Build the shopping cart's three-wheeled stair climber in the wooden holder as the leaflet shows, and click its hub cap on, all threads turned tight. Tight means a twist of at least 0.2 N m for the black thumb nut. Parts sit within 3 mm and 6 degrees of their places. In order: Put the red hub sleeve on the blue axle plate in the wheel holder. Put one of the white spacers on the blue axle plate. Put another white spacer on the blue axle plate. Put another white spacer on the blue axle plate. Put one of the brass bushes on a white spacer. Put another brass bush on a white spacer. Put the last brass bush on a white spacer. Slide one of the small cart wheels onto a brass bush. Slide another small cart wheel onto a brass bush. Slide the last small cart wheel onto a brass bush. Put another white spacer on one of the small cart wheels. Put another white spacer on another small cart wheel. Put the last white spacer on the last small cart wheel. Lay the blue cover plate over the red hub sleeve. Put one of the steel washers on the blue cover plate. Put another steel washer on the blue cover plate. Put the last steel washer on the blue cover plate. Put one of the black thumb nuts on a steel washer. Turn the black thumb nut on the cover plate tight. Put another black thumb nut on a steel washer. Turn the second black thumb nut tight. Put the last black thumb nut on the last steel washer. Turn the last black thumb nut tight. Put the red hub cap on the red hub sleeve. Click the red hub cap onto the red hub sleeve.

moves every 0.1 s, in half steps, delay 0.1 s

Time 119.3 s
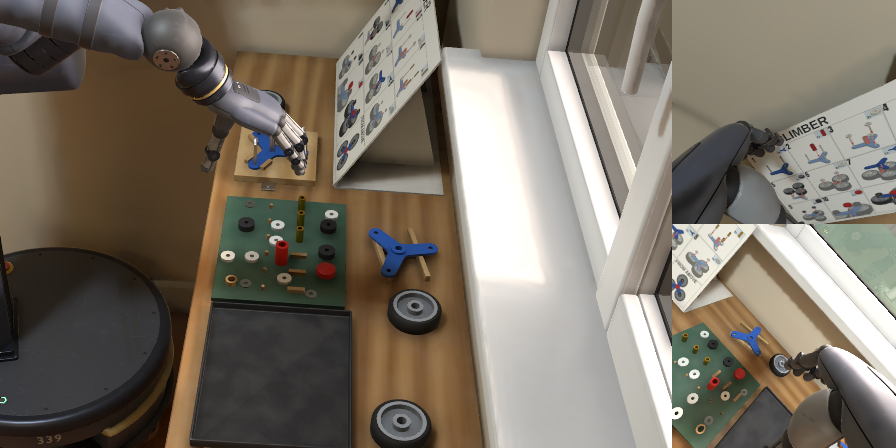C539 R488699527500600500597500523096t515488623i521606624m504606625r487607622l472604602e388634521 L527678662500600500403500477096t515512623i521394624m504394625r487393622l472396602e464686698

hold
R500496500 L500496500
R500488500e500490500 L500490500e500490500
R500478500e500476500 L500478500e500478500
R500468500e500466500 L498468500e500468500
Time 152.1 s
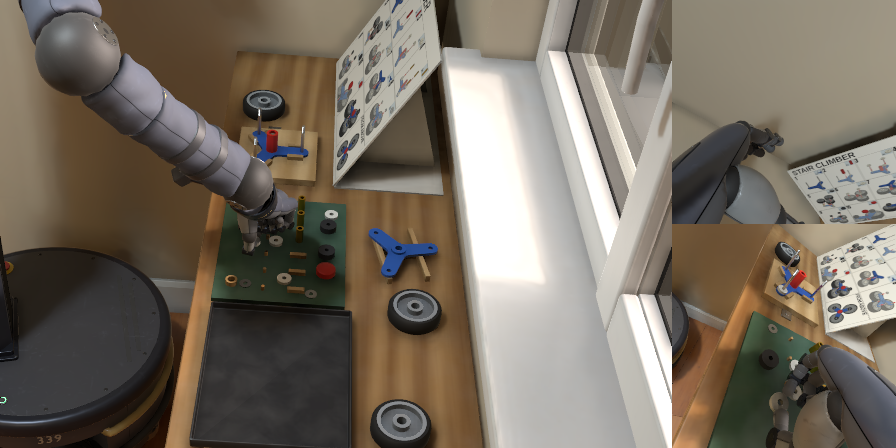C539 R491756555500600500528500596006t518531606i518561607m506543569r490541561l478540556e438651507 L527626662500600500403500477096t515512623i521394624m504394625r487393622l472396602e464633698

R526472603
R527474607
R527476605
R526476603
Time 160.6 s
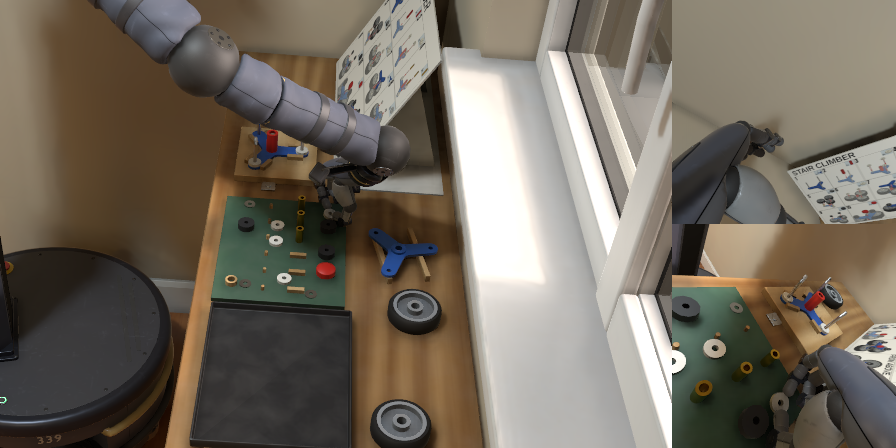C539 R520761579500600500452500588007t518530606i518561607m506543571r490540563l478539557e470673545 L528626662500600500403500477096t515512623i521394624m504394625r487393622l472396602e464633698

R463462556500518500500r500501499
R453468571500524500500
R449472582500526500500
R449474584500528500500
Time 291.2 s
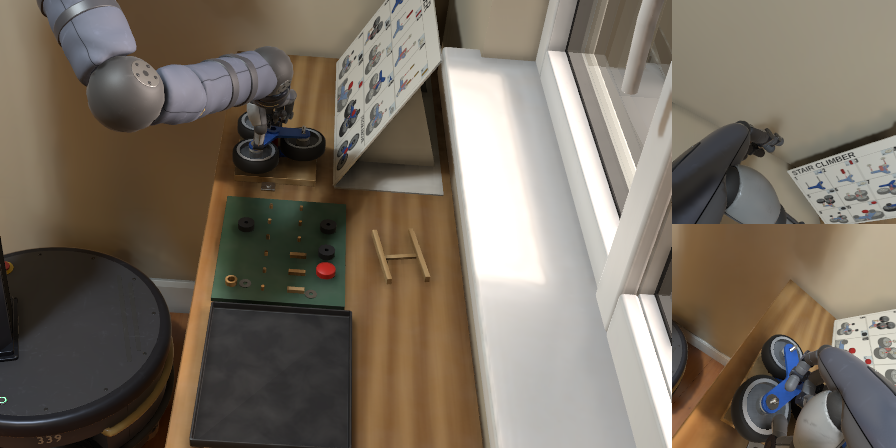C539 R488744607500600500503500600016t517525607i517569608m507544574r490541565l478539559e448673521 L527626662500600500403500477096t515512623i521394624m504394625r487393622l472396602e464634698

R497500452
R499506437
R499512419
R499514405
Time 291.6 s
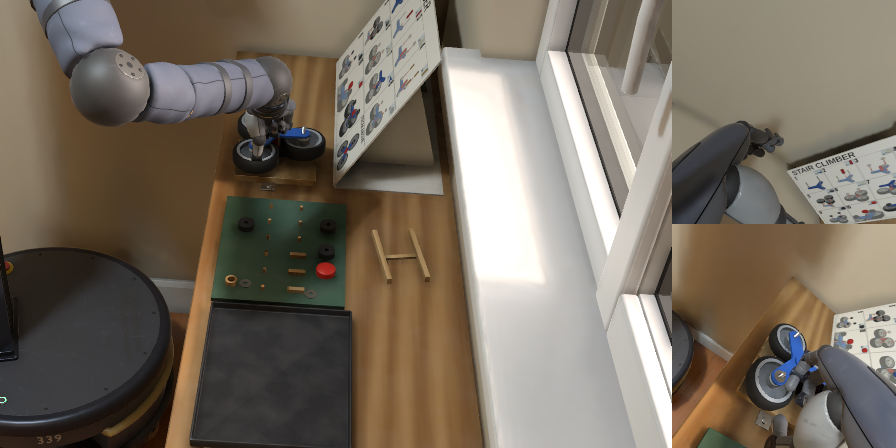C539 R488744596500600500503500600016t517525607i517569608m507544574r490540566l478539559e445667516 L527626662500600500403500477096t515512623i521394624m504394625r487393622l472396602e464634698

R498518397
R498518397
R500518397
R500518397
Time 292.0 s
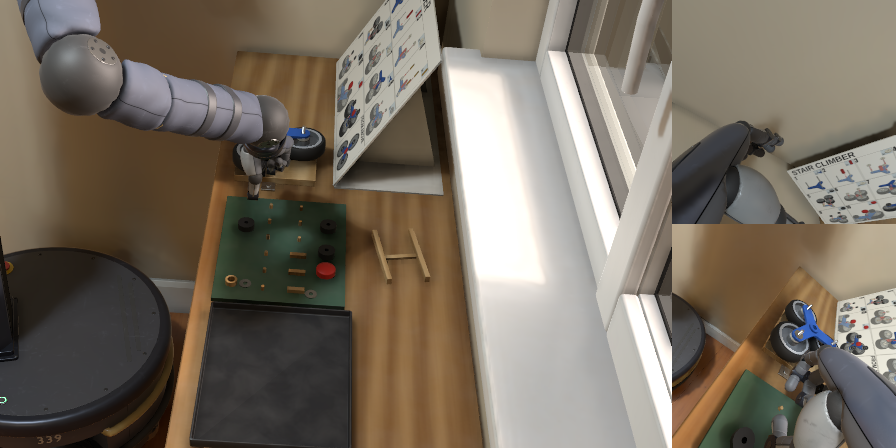C539 R488748574500600500503500600016t517525607i517569608m507544574r490540566l478539559e438660510 L527626662500600500403500477096t515512623i521394624m504394625r487393622l472396602e464634698

R498520397
R498520397
R498518397
R499518401
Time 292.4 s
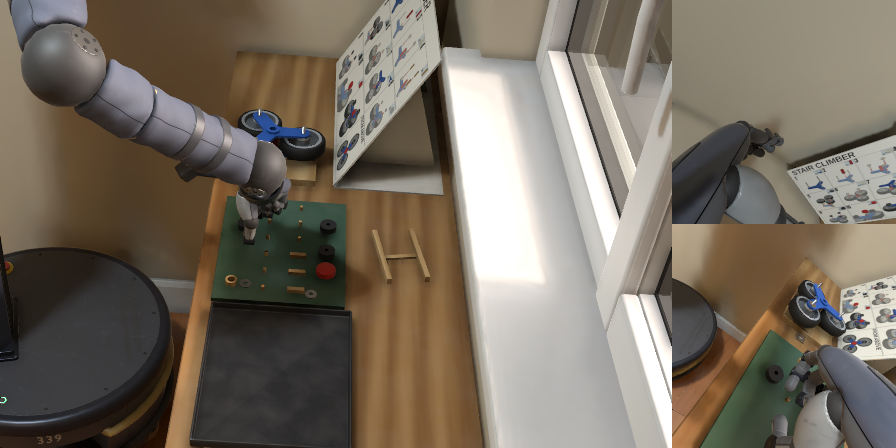C539 R488752552500600500503500600016t517525607i517569608m507544574r490540566l478539559e434655506 L527626662500600500403500477096t515512623i521394624m504394625r487393622l472396602e464634698

R498516415e502496500
R499512436e504502501
R501506464
hold
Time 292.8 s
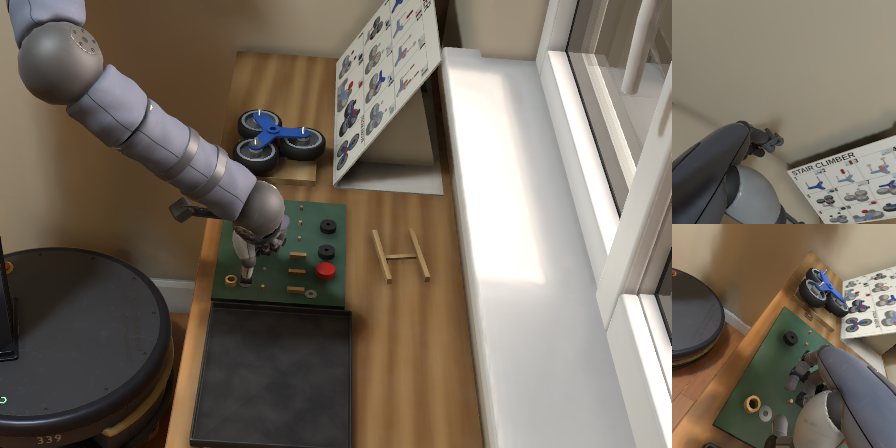C539 R487755535500600500503500600016t517525607i517569608m507544574r490540566l478539559e433654506 L527626662500600500403500477096t515512623i521394624m504394625r487393622l472396602e464634698

hold
hold
hold
R500522500
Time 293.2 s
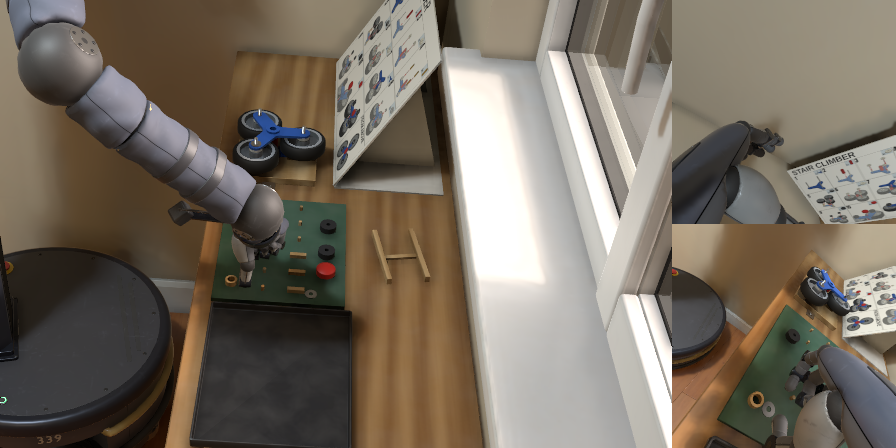C539 R487755535500600500503500600016t517525607i517569608m507544574r490540566l478539559e433654506 L527626662500600500403500477096t515512623i521394624m504394625r487393622l472396602e464634698

R502540500
R502540502
R502526500
R498514500
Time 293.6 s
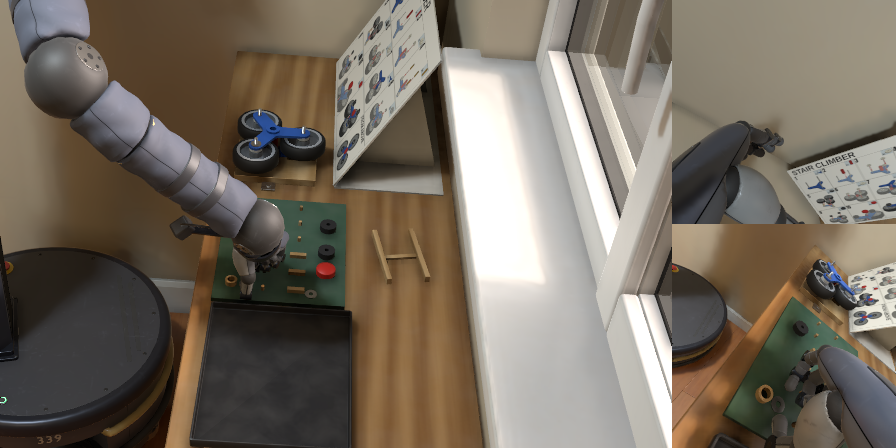C539 R488762535500600500503500600016t517525607i517569608m507544574r490540566l478539559e434660508 L527626662500600500403500477096t515512623i521394624m504394625r487393622l472396602e464634698

R498504500
hold
hold
Rt500504500i500496500
Rt500505500i500495500
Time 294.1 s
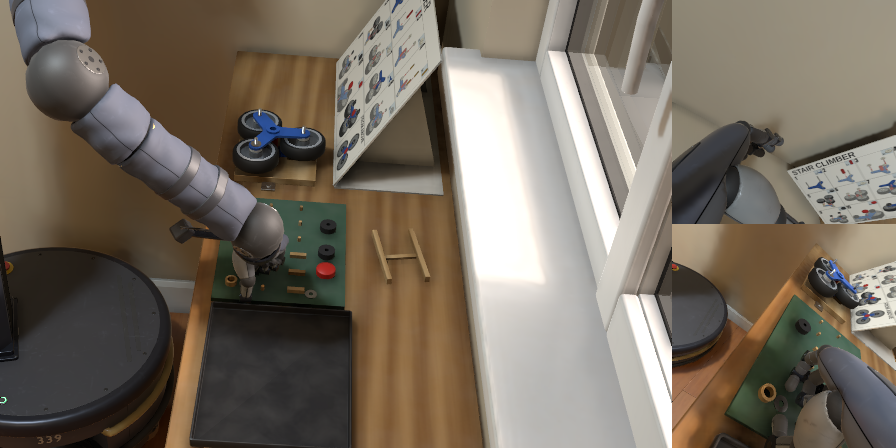C539 R488763535500600500503500600015t517525607i517568608m507544574r490540566l478539559e434662509 L527626662500600500403500477096t515512623i521394624m504394625r487393622l472396602e464634698

hold
Ri500495500
Rt500502499i500495500
hold
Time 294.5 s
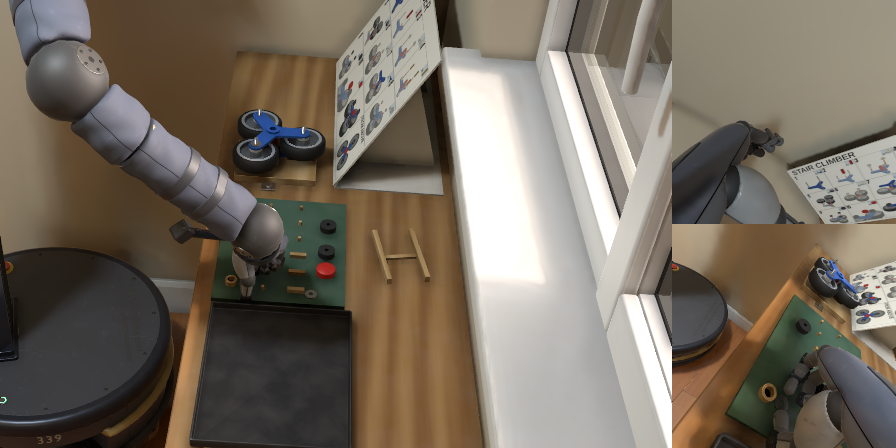C539 R488763535500600500503500600008t517530607i518563608m507544574r490540566l478539559e434662509 L527626662500600500403500477096t515512623i521394624m504394625r487393622l472396602e464634698

Rt500503500i500495500
Rt500503500i500495500
Rt501500500i500499500
Rt501502498i501498498m500500498r500501498l501500498
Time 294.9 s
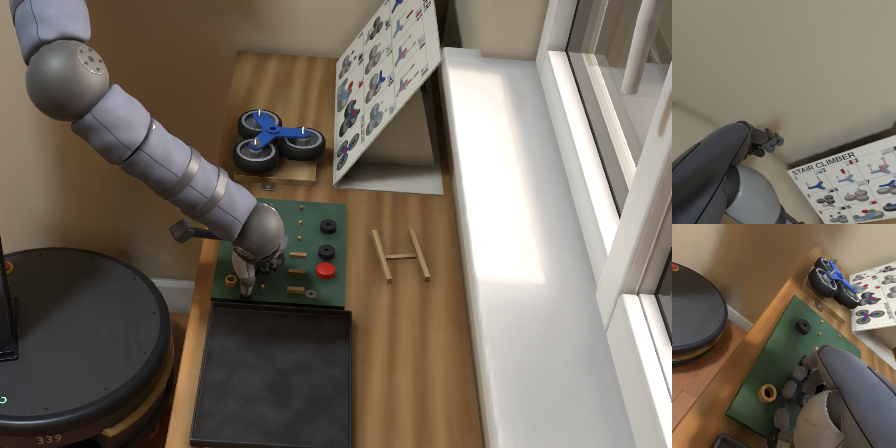C539 R488763535500600500503500600005t517531607i518559608m507544574r490540566l478539559e434661509 L527626662500600500403500477096t515512623i521394624m504394625r487393622l472396602e464634698

Rm500500497r500500497
R500494500t500504498i501496498m500500497r500500497l501500497
R500482502m500500497r500500497
R503468510m500500497r500500497l501500497
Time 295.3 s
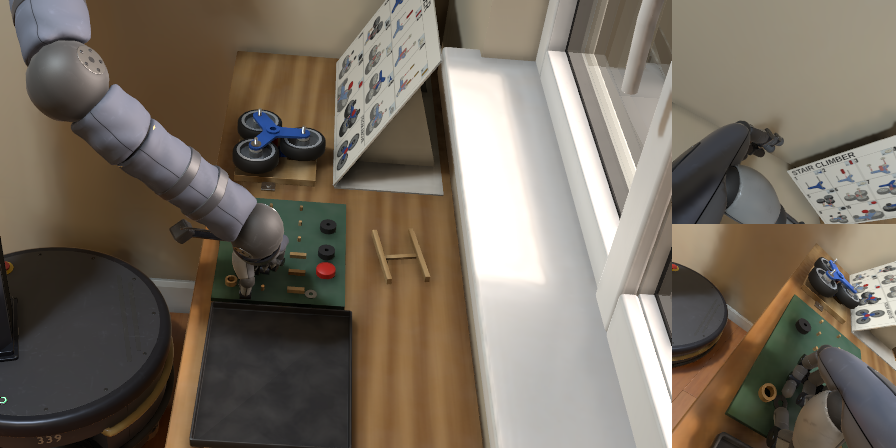C539 R488763535500600500503500600004t518532606i519560608m507544571r490540563l479539557e434661509 L527626662500600500403500477096t515512623i521394624m504394625r487393622l472396602e464634698

R505462524m500500497r500500497
R512466557
R520474586m500500497r500501498l500501499
R524478600
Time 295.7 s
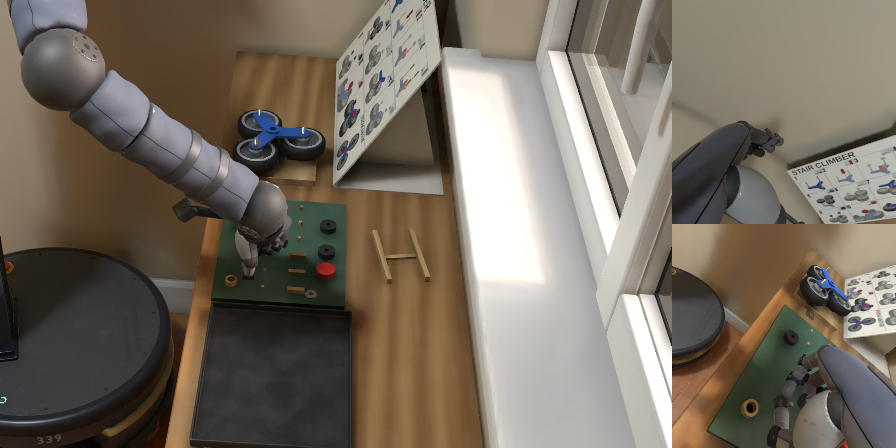C539 R489756541500600500503500600004t518532606i519560608m507544568r490540560l479539554e434657507 L527626662500600500403500477096t515512623i521394624m504394625r487393622l472396602e464634698

R524480602
R524480602r499501499l500501499e527518517
R524480604e531522522
R524480602e532526526
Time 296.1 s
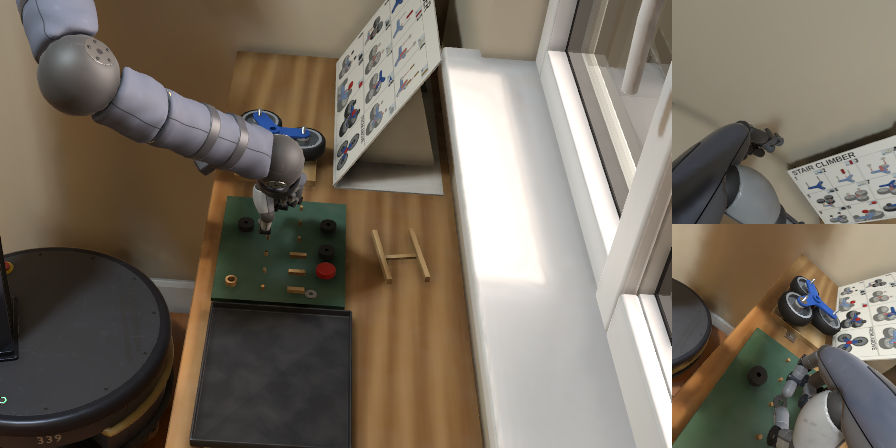C539 R494752562500600500503500600004t518532606i518560608m507544566r490541559l479540553e438660510 L527626662500600500403500477096t515512623i521394624m504394625r487393622l472396602e464634698

R522480602e534530530
R524480602e537530533
R524480602
R524480602
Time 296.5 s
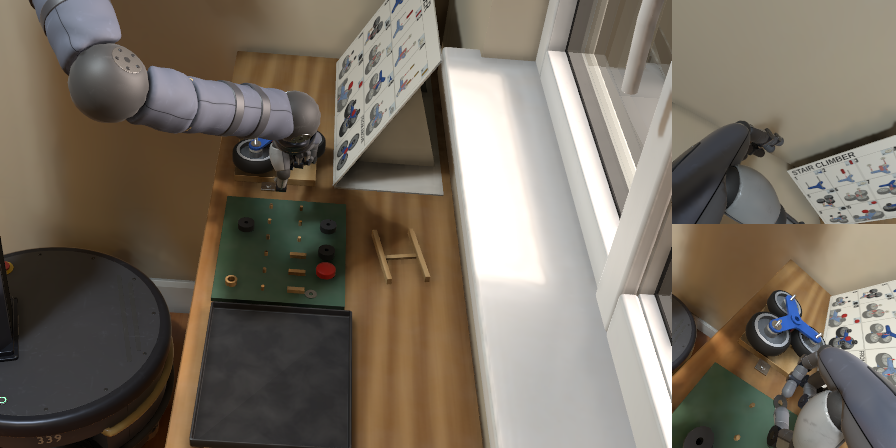C539 R499748584500600500503500600004t518532606i518560608m507544566r490541558l478541553e446666516 L527626662500600500403500477096t515512623i521394624m504394625r487393622l472396602e464634698

R522482602
R522480602
R524480598
R520484584
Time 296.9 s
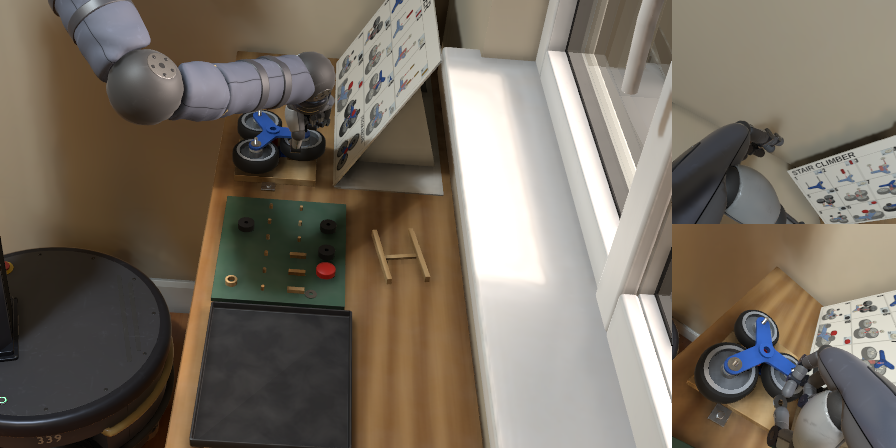C539 R505744606500600500503500600004t518532606i518560608m507544566r490541558l478541553e455673527 L527626662500600500403500477096t515512623i521394624m504394625r487393622l472396602e464634698

R515488565
R507492535
hold
hold
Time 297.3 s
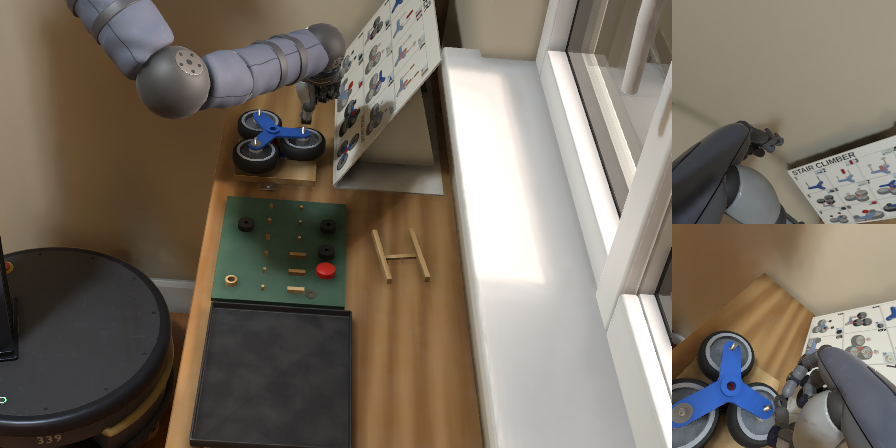C539 R508741620500600500503500600004t518532606i518560608m507544566r490541558l478541553e462676536 L528626663500600500403500477096t515512623i521394624m504394625r487393622l472396602e464634698

hold
R500518500
R500534502
R500536500
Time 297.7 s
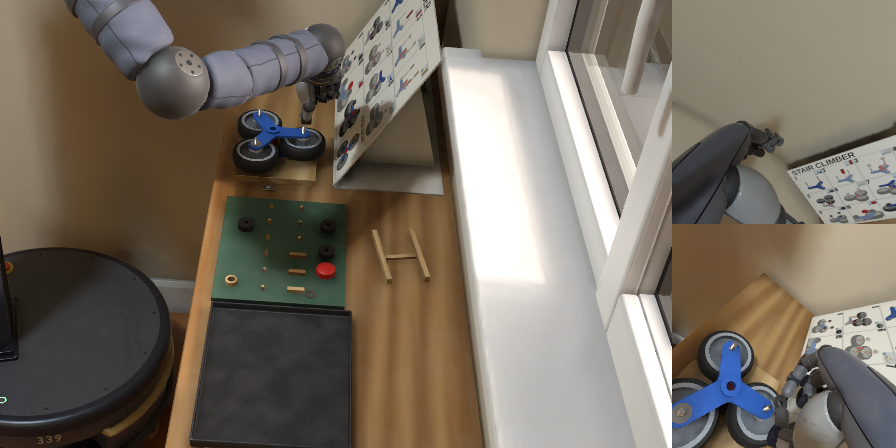C539 R508742620500600500503500600004t518532606i518560608m507544566r490541558l478541553e461677536 L527626662500600500403500477096t515512623i521394624m504394625r487393622l472396602e464634698

R500526500
R500520500e503502504
R500518500
R500510500
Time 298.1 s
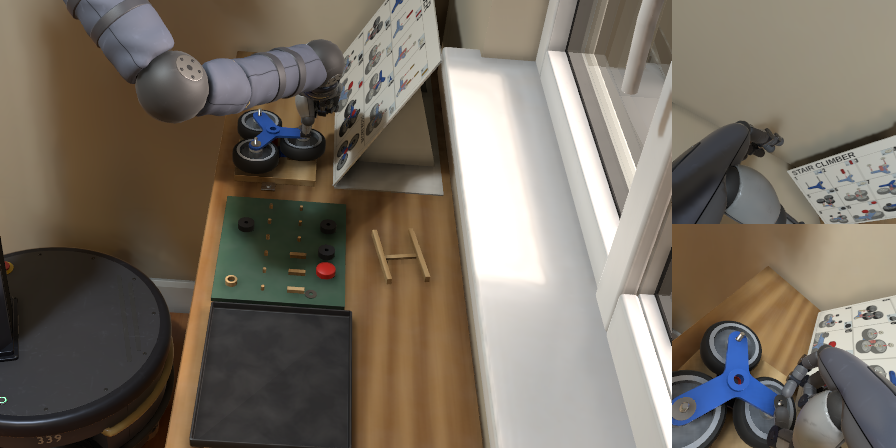C539 R508748620500600500503500600004t518532606i518560608m507544566r490541558l478541553e461679538 L527626662500600500403500477096t515512623i521394624m504394625r487393622l472396602e464634698

hold
hold
Rt499502499
Rt500501500i500499500
